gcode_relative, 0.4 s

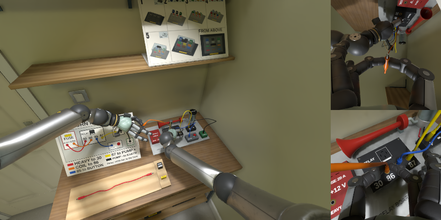R 748 -168 64, 72 -29 -63, -33 -94 5, 4, tips 0 -10 144, 23 78 145, 0 12 146, -23 78 145. L 655 10 253, 14 -81 -57, 98 18 0, 4, tips 0 14 128, 23 -77 145, 0 -8 131, -23 -77 145. Base. Camera 141 -15 791, 75 -14 -64, -18 -98 0

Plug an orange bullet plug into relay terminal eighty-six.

T1 G91 G1 X-0.2 Y1.4 Z-0.8 A0.0 B0.0 C0.0 S7.5
T1 M100 (thumb) 0.0 -22.5 7.7
T1 M100 (index) 0.0 20.0 -12.1
T1 M100 (middle) 0.0 28.3 12.0
T1 M100 (ring) 0.0 16.0 -9.1
T2 G91 G1 X0.0 Y0.0 Z0.0 A0.0 B0.0 C0.0 S0.0
